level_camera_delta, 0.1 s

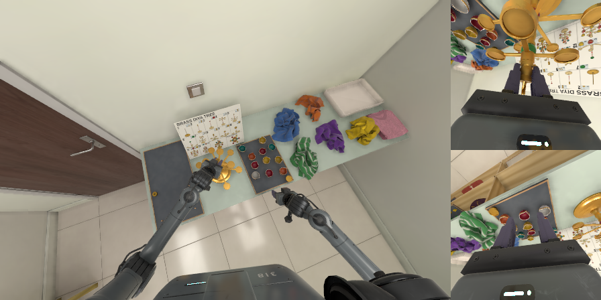R 288 843 80, -4 94 34, -99 -1 -10, 46. L -41 782 237, 27 74 61, -91 0 41, 25. Base. Head -6 69. Camera 1033, 0 93 36, 100 0 0

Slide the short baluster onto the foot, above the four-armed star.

L500500500500500500516 B500500500 E501500
